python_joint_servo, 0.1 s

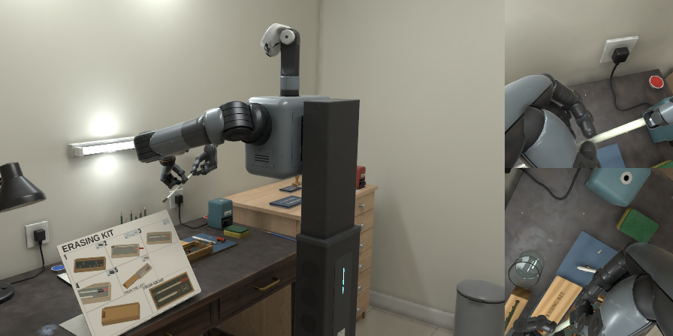R joints 45 40 -30 86 81 -96 136, 617 -116 286, 0 89 -46, -18 -45 -87, 0, tips 16 35 123, 24 52 124, 6 45 64, -14 43 57. L joints 63 39 -69 90 71 -52 82, 617 -41 245, -34 -58 -74, -90 -3 43, 0, tips 17 -35 108, 24 -53 109, 6 -44 75, -13 -40 66. Torso joints 755. Base. Camera -901 1301 696, 64 -75 -19, -76 -65 0
right.servo_j([0.782, 0.693, -0.527, 1.508, 1.421, -1.667, 2.380])
right.gripper.move(0.000)
right.move_thumb(0.016, 0.035, 0.123)
right.move_index(0.024, 0.052, 0.124)
right.move_middle(0.006, 0.045, 0.064)
right.move_ring(-0.014, 0.043, 0.057)
left.servo_j([1.098, 0.684, -1.210, 1.562, 1.241, -0.912, 1.436])
left.gripper.move(0.000)
left.move_thumb(0.017, -0.035, 0.108)
left.move_index(0.024, -0.053, 0.109)
left.move_middle(0.006, -0.044, 0.075)
left.move_ring(-0.013, -0.040, 0.066)
torso.move(0.755)
base.move(0.000, 0.000, 0.000)

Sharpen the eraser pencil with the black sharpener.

right.move_thumb(0.020, 0.048, 0.119)
right.move_index(0.023, 0.038, 0.118)
right.move_ring(-0.013, 0.043, 0.057)
left.move_thumb(0.019, -0.047, 0.101)
left.move_index(0.023, -0.042, 0.101)
left.move_middle(0.006, -0.044, 0.072)
left.move_ring(-0.013, -0.040, 0.063)
